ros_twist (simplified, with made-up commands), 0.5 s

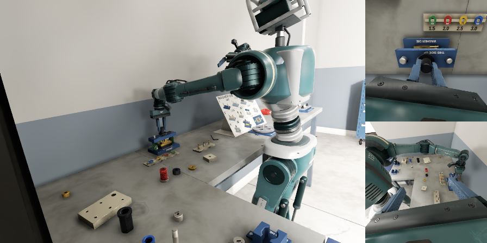R 358 -106 466, -5 90 -44, 99 11 11, 110. L 610 230 131, 0 0 -100, 22 98 0, 25. Base. Camera -344 925 461, 72 -65 -24, -69 -72 -8

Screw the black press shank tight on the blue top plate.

right_twist: {linear: {x: 0.000, y: 0.000, z: 0.000}, angular: {x: 0.00, y: 0.00, z: 0.00}}
right_gripper: {position: 0.110}
left_twist: {linear: {x: 0.000, y: 0.000, z: 0.000}, angular: {x: 0.00, y: 0.00, z: -0.01}}
left_gripper: {position: 0.040}
cmd_vel: {linear: {x: 0.000, y: 0.000}, angular: {z: 0.000}}
